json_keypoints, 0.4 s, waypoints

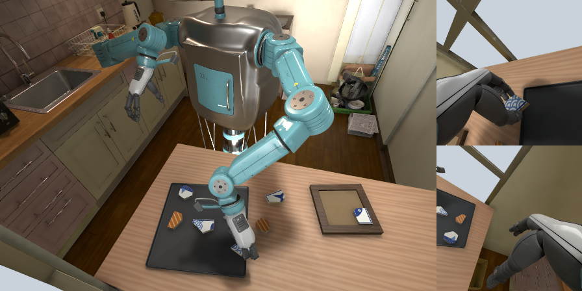R 407 -48 325, 0 0 -100, 100 0 0, 96, tips 15 -12 123, 21 106 124, 4 106 125. L 533 408 75, 1 1 -100, -38 -93 -2, 34, tips 15 -22 124, 21 -70 126, 4 -71 125. Base. Camera 732 557 765, -51 -48 -71, -61 79 -10
{"right": {"points": [407.0, -48.3, 445.5, 348.8, -48.4, 325.6, 464.8, -48.4, 325.4], "thumb": [15.0, -12.0, 123.1], "index": [21.2, 105.6, 124.3], "middle": [4.0, 106.3, 125.3]}, "left": {"points": [531.6, 405.8, 195.3, 522.5, 382.5, 74.9, 542.9, 432.5, 75.8], "thumb": [15.1, -21.6, 124.2], "index": [21.2, -69.8, 125.7], "middle": [4.3, -71.4, 125.3]}, "base": [0.0, 0.0, 0.000]}

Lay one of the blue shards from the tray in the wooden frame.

{"right": {"points": [406.6, -48.4, 445.6, 348.6, -48.5, 325.6, 464.6, -48.4, 325.6]}, "left": {"points": [531.5, 405.6, 195.6, 525.1, 389.2, 75.3, 540.1, 425.6, 76.0], "thumb": [15.3, -26.2, 123.5], "index": [21.0, -66.8, 124.3], "middle": [4.3, -69.7, 124.2]}, "base": [0.0, 0.0, 0.222]}
